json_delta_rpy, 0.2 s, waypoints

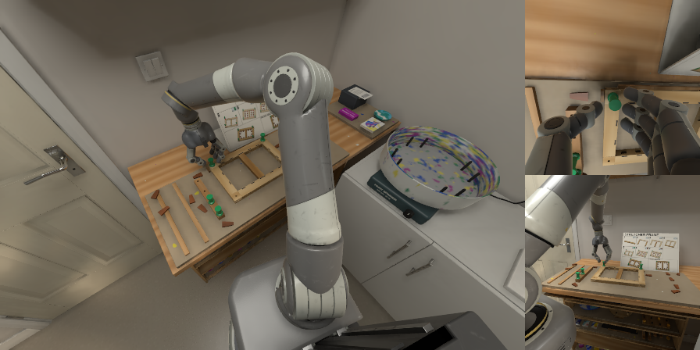R 628 135 85, 4 -11 -99, 28 -95 11, 32, tips 0 -29 176, 30 27 178, 0 27 178, -30 26 178. Camera 12 130 690, 59 -22 -78, -35 -94 0

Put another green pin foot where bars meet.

{"arm": {"position": {"x": -28.9, "y": 5.6, "z": 16.9}, "rotation": {"roll": 0.6, "pitch": 0.5, "yaw": -0.1}, "grip": 0.23, "thumb": {"thumb_x": 0.0, "thumb_y": -1.6, "thumb_z": 0.0}, "index": {"index_x": 0.0, "index_y": 2.4, "index_z": 0.8}, "middle": {"middle_x": 0.0, "middle_y": 1.6, "middle_z": 0.0}, "ring": {"ring_x": 0.0, "ring_y": 2.3, "ring_z": 0.7}}}
